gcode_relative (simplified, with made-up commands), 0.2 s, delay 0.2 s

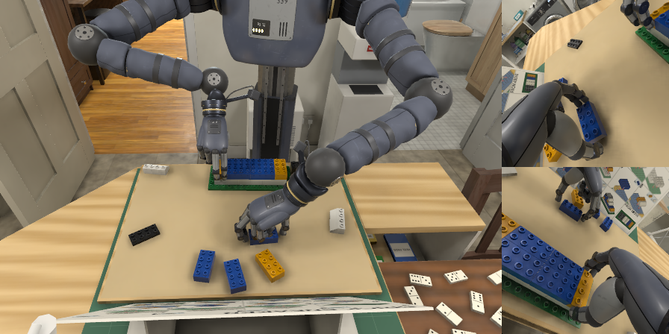R 396 -74 54, 0 1 -100, 98 21 1, 57, tips 15 9 124, 23 81 125, 5 81 124, -10 42 56, -22 41 51. L 571 70 33, 0 0 -100, -32 95 0, 71, tips 15 -4 124, 24 -90 125, 6 -90 125, -10 -40 66, -21 -39 60. Base. Camera 1032 123 618, -75 -14 -65, -20 98 2

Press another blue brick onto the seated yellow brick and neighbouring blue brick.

T1 G91 G1 X0.1 Y-0.2 Z2.6 A0.0 B0.0 C0.0 S43.1
T1 M100 (thumb) -2.5 -31.5 10.7
T1 M100 (index) 1.1 16.1 3.4
T1 M100 (middle) 0.1 14.5 4.8
T1 M100 (ring) 0.5 1.5 -0.6
T2 G91 G1 X0.0 Y0.0 Z0.0 A0.0 B0.0 C0.0 S60.3
T2 M100 (thumb) -0.1 -5.9 0.0
T2 M100 (index) 0.2 6.7 -0.1
T2 M100 (middle) 0.0 5.8 0.0
